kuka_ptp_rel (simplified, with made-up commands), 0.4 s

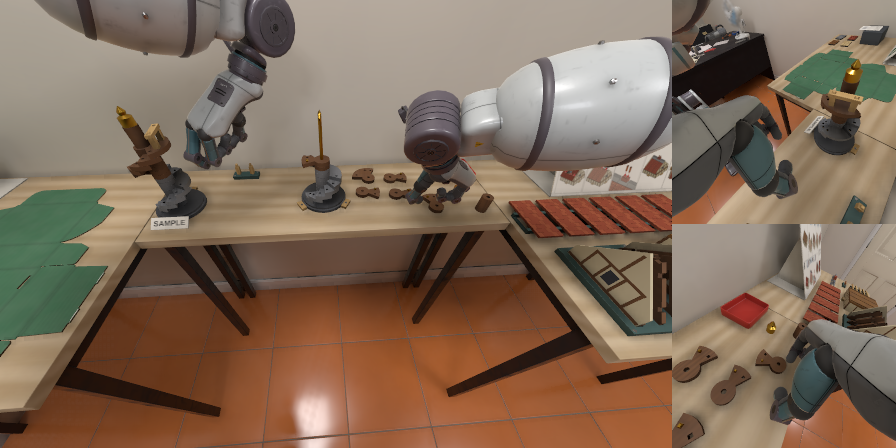R joints 144 51 -115 123 -109 100 -22, 676 -270 46, 19 9 -98, 11 -99 -7, 31, tips 24 23 138, 24 93 138, 9 55 93. L joints 157 28 -124 95 116 -107 -149, 720 209 164, 25 23 -94, 86 -50 10, 26, tips 24 -26 133, 25 -90 135, 9 -54 93. Torso joints 284. Base. Camera 256 -5 433, 68 -4 -73, -6 -100 0

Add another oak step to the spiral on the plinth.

R: PTP_REL {A1 -1.47, A2 -1.83, A3 -0.73, A4 -0.62, A5 1.92, A6 6.41, A7 15.06}
R: GRIP(26.8)
R: SET_thumb({thumb_x 0.2, thumb_y -0.1, thumb_z -0.6})
R: SET_index({index_x 0.7, index_y -3.2, index_z -3.3})
R: SET_middle({middle_x 0.0, middle_y -0.1, middle_z 1.3})
L: PTP_REL {A1 1.16, A2 4.60, A3 -1.76, A4 1.37, A5 -2.94, A6 -0.35, A7 -3.25}
L: GRIP(25.7)
